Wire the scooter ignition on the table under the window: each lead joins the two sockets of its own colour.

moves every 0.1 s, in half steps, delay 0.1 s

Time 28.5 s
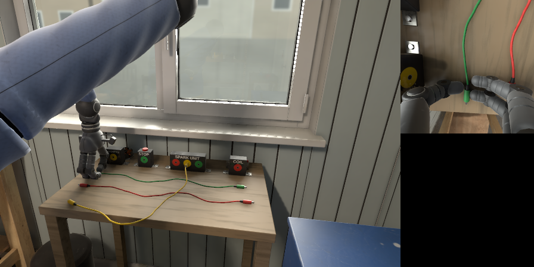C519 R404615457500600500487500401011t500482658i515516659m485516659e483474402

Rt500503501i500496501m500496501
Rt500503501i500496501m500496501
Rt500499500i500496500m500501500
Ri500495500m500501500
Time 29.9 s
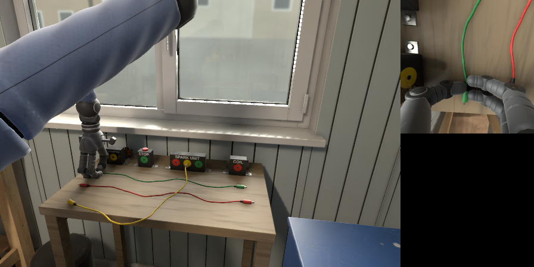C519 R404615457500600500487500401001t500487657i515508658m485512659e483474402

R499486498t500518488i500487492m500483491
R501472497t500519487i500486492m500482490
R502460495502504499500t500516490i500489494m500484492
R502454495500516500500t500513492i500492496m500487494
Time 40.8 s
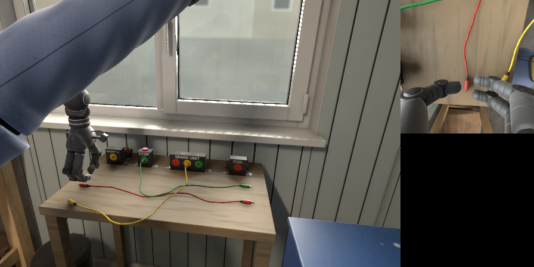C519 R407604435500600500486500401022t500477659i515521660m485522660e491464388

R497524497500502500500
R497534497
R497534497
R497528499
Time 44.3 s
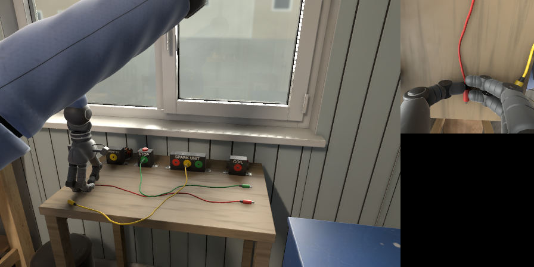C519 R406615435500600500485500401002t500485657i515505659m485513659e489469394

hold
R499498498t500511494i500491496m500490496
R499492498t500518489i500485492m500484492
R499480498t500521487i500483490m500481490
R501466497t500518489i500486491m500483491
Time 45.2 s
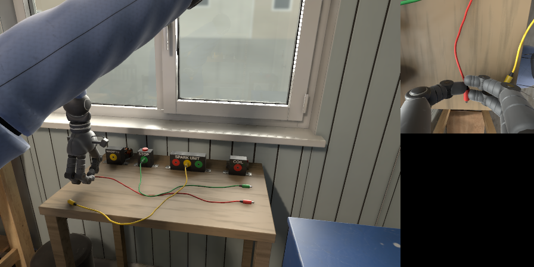C519 R407606435500600501480501402000t500487658i515503659m485513660e491464389

R513420501501534497500e518474460
R520424502503536497500t500518489i500486491m500483491e520478459
R533430506503536497500t500520487i500485490m500481489
R546436507503536497500t500522485i500483488m500479488
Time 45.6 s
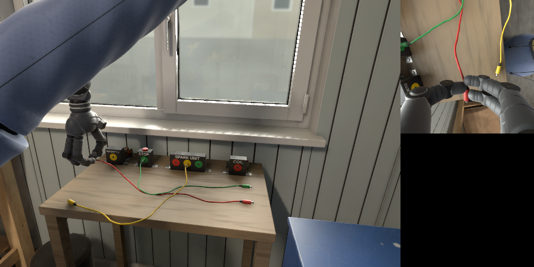C519 R411589436501600503457503410000t500487658i515503659m485512660e495458380

R555446507503538497500
R565460510503536497500
R570474512501536497500
R573484513501536497500e538520476
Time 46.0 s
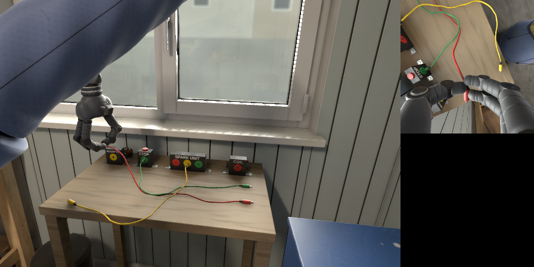C519 R423578438504600505434506425000t500487658i515503659m485513660e502456370

R574492512502536495500e527510476
R576498512502536495500e512490471
R576500512502536495500
R574498512502536495500e514502481
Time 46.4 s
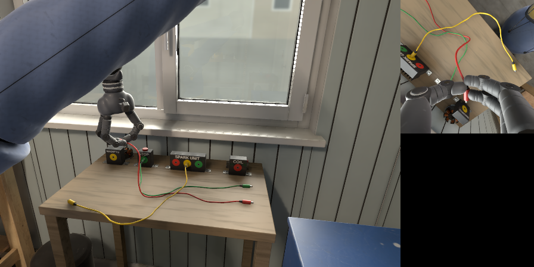C519 R439577441506600504417508445000t500487658i515503660m485513660e508457363

R577504513502538495500e503490481
R575508514502538495500e499490487
R571514514501536493500t500520486i500484489m500481489
R569524515501536493500t500521485i500482488m500479488
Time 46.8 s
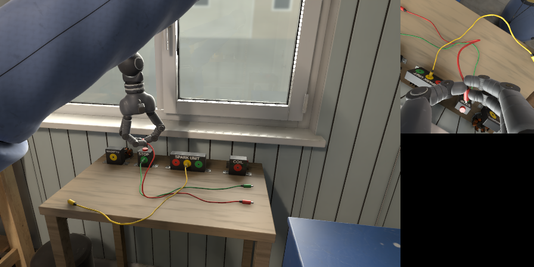C519 R456578445510599503405510470000t500487658i515503660m485513660e510456358

R564538514502536495500
R556548516502536495500t500520486i500483489m500480489
R543558515500534496500i500483488
R529562512500528496500t500522485m500479488
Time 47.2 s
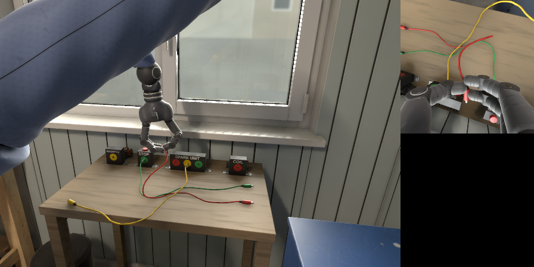C519 R470586448514599500401514497000t500487658i515502660m485512660e512461361

R519560509500520496500
R509554507i500482487
R504546505502502499500
R501536502
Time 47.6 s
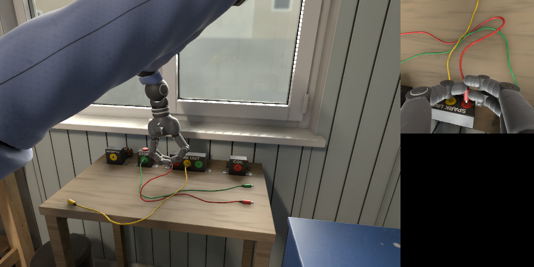C519 R475599451516599497402516512000t500487658i515503660m485512661e512467368

R501524502t500519487i500484489m500481489
Rt500516489i500487491m500484491
hold
hold
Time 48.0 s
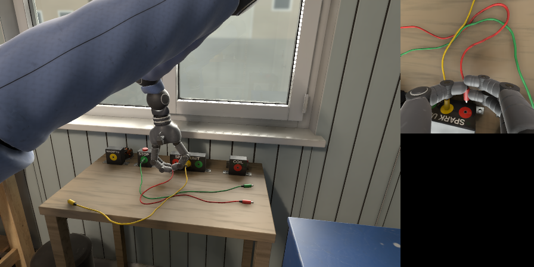C519 R476605452516599498402516512000t500487658i515502660m485512661e512469370

hold
hold
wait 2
R499496509504504498500
R501498519506506500500
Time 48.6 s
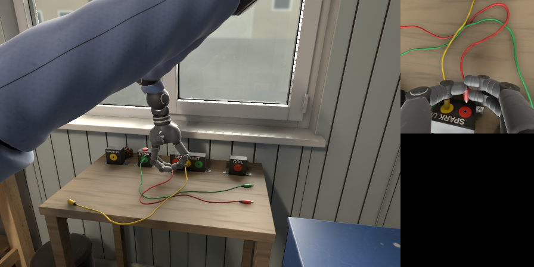C519 R476605452516599498402516512000t500487658i515502660m485512661e512469370

R501498523508508499500
R501498523508508499500
R501500517
R500502511
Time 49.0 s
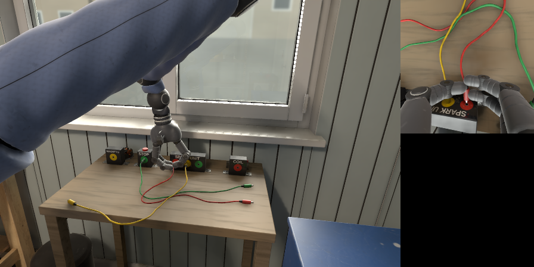C519 R476605457516599502403516518000t500487658i515502660m485512661e512470371

R500502506
R500502506
R500504504
R499504503
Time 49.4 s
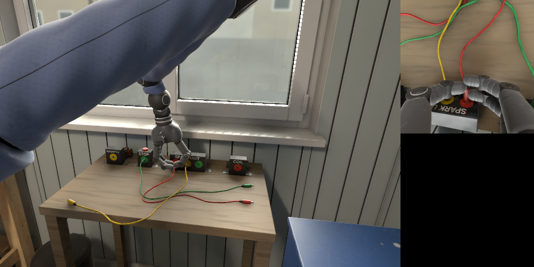C519 R477607460516599503403516519000t500487658i515503660m485512661e511471373

R498500505t500517489i500486491m500483491
R498498505t500519487i500485489m500481489
R499496507t500521485i500483488m500479488
R500496511t500522484i500482487m500479487
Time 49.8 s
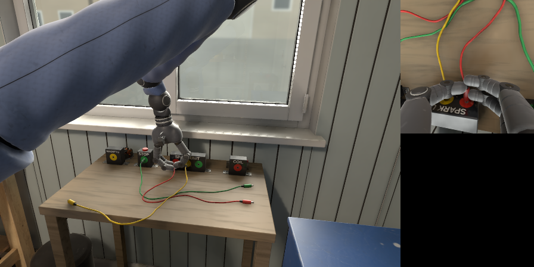C519 R477607460516599503403516519000t500487658i515503660m485512661e511471373

R501496513
R501496513
R500496515
R501496517
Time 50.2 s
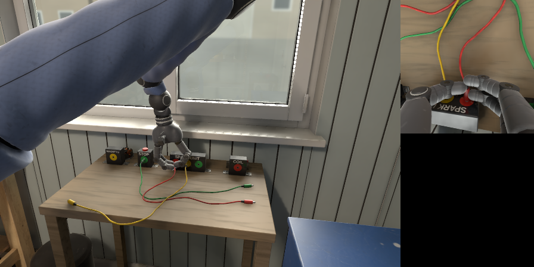C519 R477607461516599503403516519000t500487658i515502660m485513661e510471374

R501498513
hold
hold
R500496504t500519486i500486489m500481489
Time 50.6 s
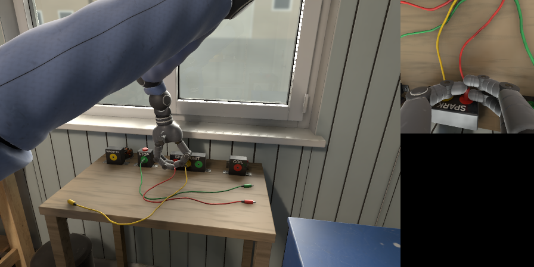C519 R477607462516599503403516519000t500487658i515502660m485512660e510471375

R497496499t500508493i500499495m500492494
R499496498t500495499i500514499m500505498
Rt500490501i500516500m500509500
Rt500489502i500518501m500510501
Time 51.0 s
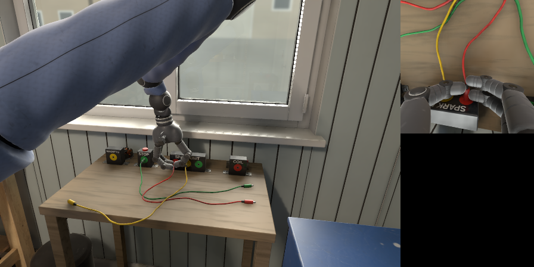C519 R477608462516599503403515519005t500485657i515509659m485515659e510471374

Ri500511501m500507501
Rt500498500i500504500m500502500
hold
R497494497i500499500
R498482494500494500500
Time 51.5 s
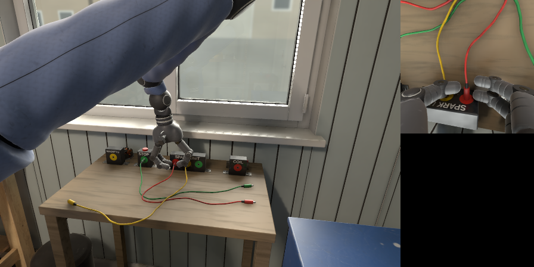C519 R477607462516599503403515519023t500476658i515522660m485522660e510471374

R496466491501488502500e513498479
R490448482501482502500e517492469
R483440475499476503500
R465440463497472503500
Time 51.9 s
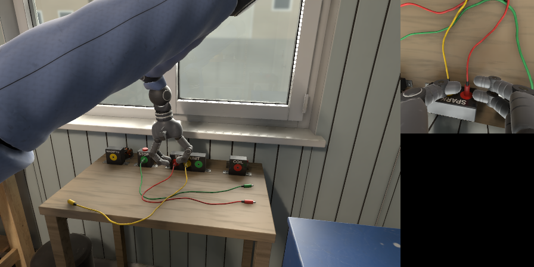C519 R477603461515599504402515513023t500477658i515522660m485522660e512469369

R446450453497468503500
R432470446498464505500
R423488441498464505500
R419496441497464503500
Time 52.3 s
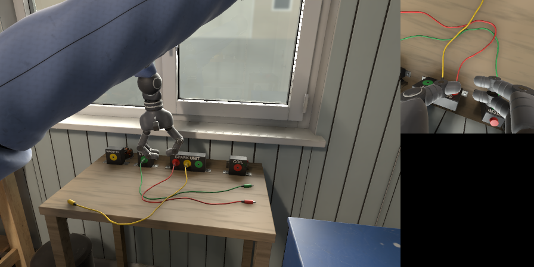C519 R466592451511599506402512487022t500477658i515522660m485522660e514464362

R417496441495464504500
R417496441495464504500
R420498442495464504500
R420498442495464504500
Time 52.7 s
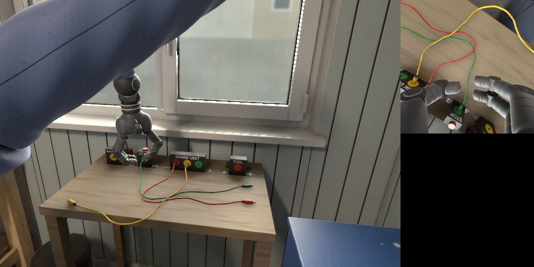C519 R449591438507600507408509461022t500477658i515522660m485522660e512461360

R420498442495464504500e491498510
R417498441493464505500
R417498441493464505500
R420500442495464504500
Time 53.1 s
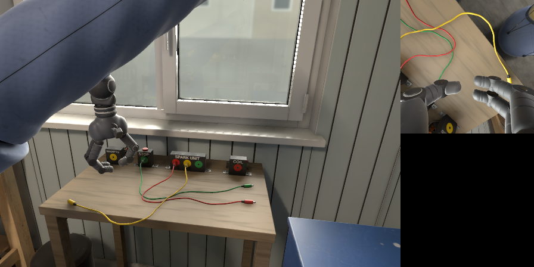C519 R432591426504600505422506438022t500477658i515522660m485522660e508457363

R423506445495466504500
R432518452494470502500
R442528459494474502500
R454536467495480504500
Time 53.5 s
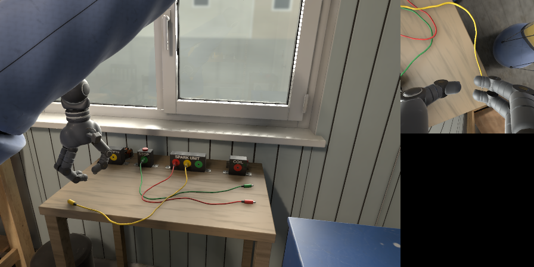C519 R416593415502600502440503420022t500477658i515522660m485522660e499453369

R466538475497488503500
R478534483e492524534
R484528487e509536531
R491516493e515534520
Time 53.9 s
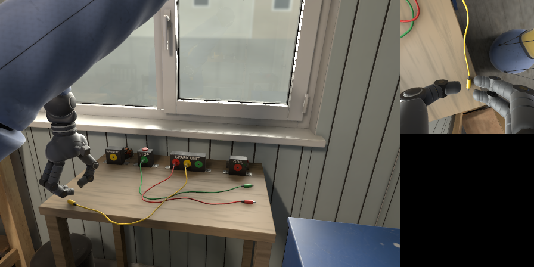C519 R409601409501600500448500414022t500477658i515522660m485522660e494454377

Re511518506
hold
hold
hold
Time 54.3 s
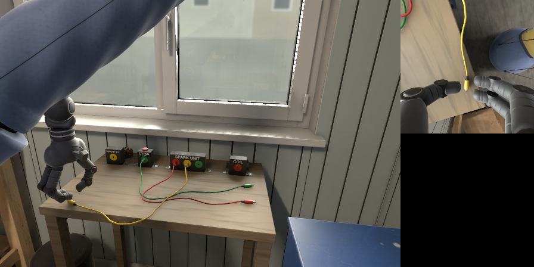C519 R408604408500600500448500414022t500477658i515522660m485522660e495458380

hold
hold
hold
R499510498502498499500
R499524498
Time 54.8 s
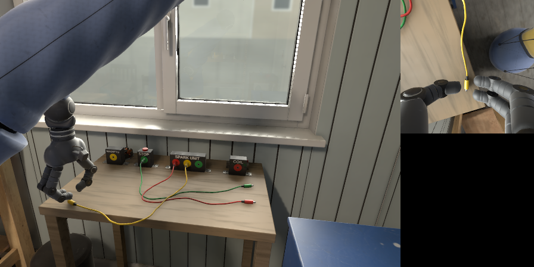C519 R408604409500600500448500414022t500477658i515522660m485522660e495458380

R501532497
R501532497
R498528496
R497524499
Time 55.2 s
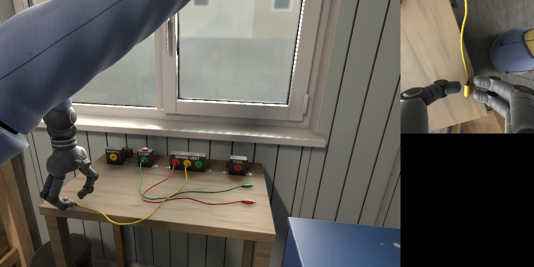C519 R408611408500600500449500414022t500477658i515522660m485522660e494461384

R497518499
R499514498
R499508498
Ri500500501
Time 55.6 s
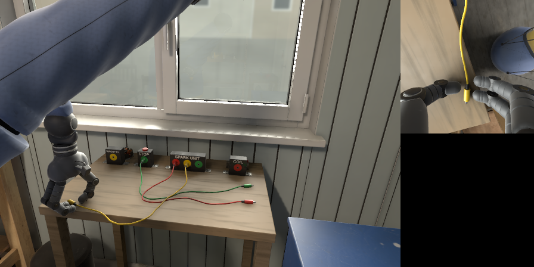C519 R408615409500600500449500414022t500477658i515521659m485522659e492463387

Rt500501500
Rt500503499i500498500m500498500
Rt500505498i500497499m500496499
hold
Rt500502500i500498500m500498500
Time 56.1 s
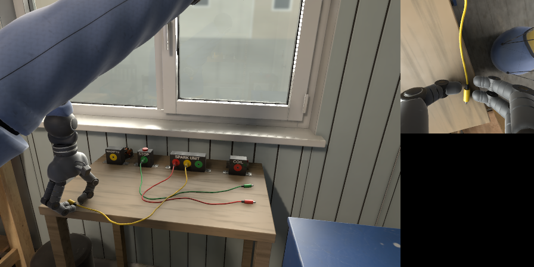C519 R408615408500600500449500414018t500479657i515520659m485520659e493464387

Rt500500501i500499501m500500501
Rm500500501
Rt500502499i500496500m500498500
Rt500504498i500495499m500496499
Ri500495499
Rt500504500i500496500m500496500
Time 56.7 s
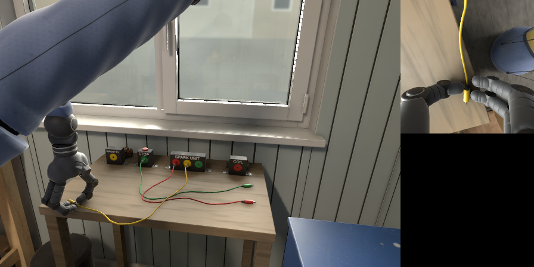C519 R408615408500600500449500414011t500483656i515517658m485517658e492464387

Rt500503500i500497500
Rm500497500
Rt500503499i500497500m500496499
Rt500505498i500496499m500495499
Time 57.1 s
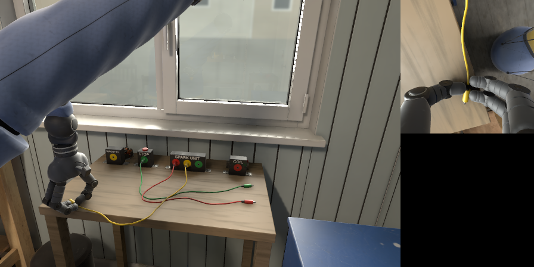C519 R408616409500600500449500414005t500486656i515513657m485514658e493464387

Rt500510495i500492497m500490497
Rt500513493i500490495m500488495
Ri500490496m500487495
Rt500513493i500491496
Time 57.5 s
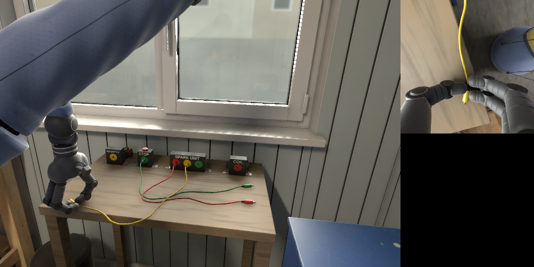C519 R408616409500600501449500414001t500488656i515510657m485513658e493464387

Ri500491496m500486495
Rt500513492i500491495
Rt500516490i500488494m500484493
R499494498t500518488i500486492m500482491
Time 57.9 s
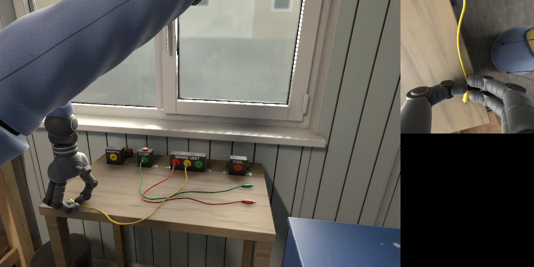C519 R408615409500600501449500414000t500489656i515509657m485513658e493464387

R499486498t500519487m500481491
R498474501t500518488i500487493m500482491
R498462505499502498500t500516490i500490494m500484493e511490480
R498452512499516498500t500513493i500492496m500486495e514488477
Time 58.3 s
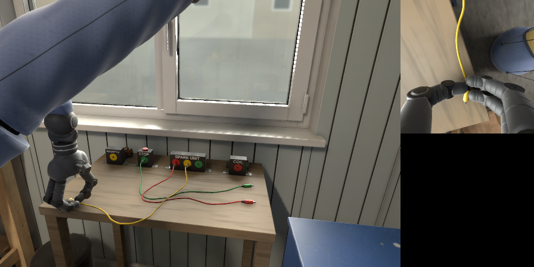C519 R408613409500600500449500414000t500489657i515507658m485513659e493462385

R499448518500530500500t500510495i500495497m500489496e513484473
R501448528500534500500t500512493i500493496m500487494
R500456537500536500500t500510494i500495497m500488495
R500464546500538500500
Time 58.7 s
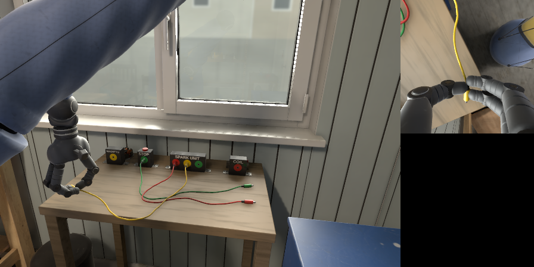C519 R408603413500600500435500424000t500489658i515507658m485513660e495458380

R502476551500536500500t500511493i500494497m500487494
R502486556500536500500
R502492556500536500500m500488494
R502498556502536499500t500511493
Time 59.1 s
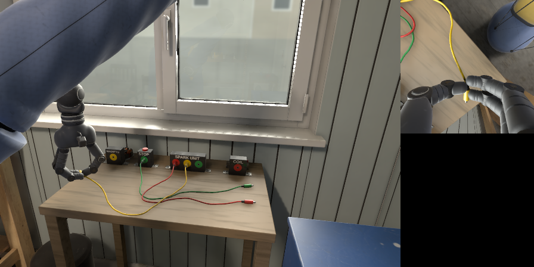C519 R408598424500600500416500445000t500488659i515507658m485513661e493456380

R502500558502536499500e495520524
R502500558502536499500t500512492m500487494e510544530
R504500557500536500500t500511493m500488495e511548532
R503502555500536500500t500512492m500487494e501532528
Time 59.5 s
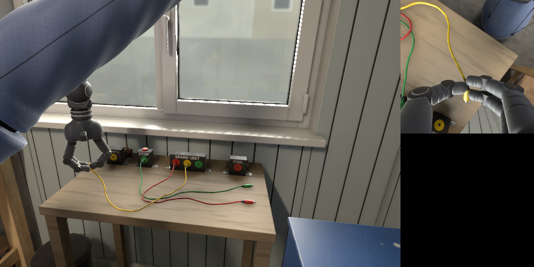C519 R409598435500600500406500466000t500488659i515507658m485513661e492461385

R502502556502536499500e489520526
R500504556502536499500i500494496
R501508554502536499500t500514490i500492495m500485492
R504514550502528499500t500511493i500494497m500488494
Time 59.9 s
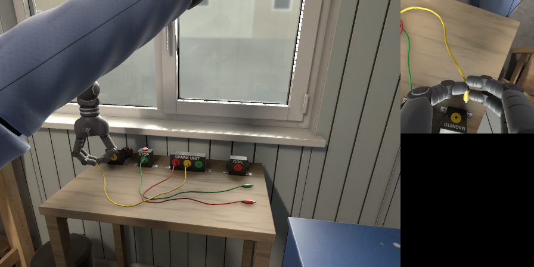C519 R410599450500600499400500496000t500488659i515507658m485513661e490465391

R503518544502518499500t500512493m500487494
R503520533502510499500
R501518523t500511493m500488494
R499512509
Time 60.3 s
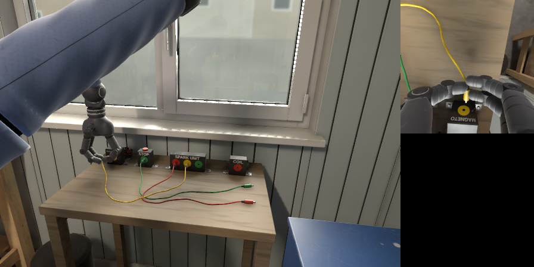C519 R410603459500600500401500511000t500488659i515506659m485513661e486468396

hold
hold
hold
hold
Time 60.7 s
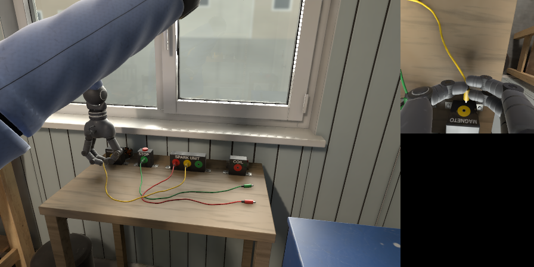C519 R410605461501600500401501512000t500488659i515506659m485513661e485469397

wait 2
R501498508504504500500
R502498516506510500500
R502498521508512499500
R500500522508510499500
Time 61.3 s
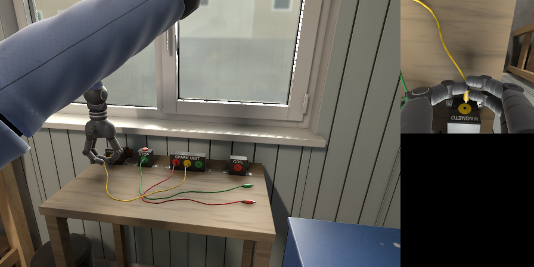C519 R411605463500600502401500514000t500488659i515506659m485513661e486469397

R501502517
R501502513502502499500
R500504506
R500504504
